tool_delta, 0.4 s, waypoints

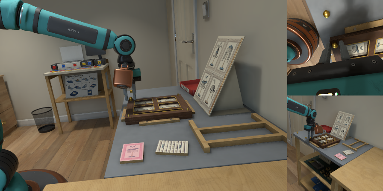R -85 250 836, 0 100 0, 100 0 2, 25. Camera 293, -3 28 96, 99 11 0

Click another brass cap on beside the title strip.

R516499476500500500505
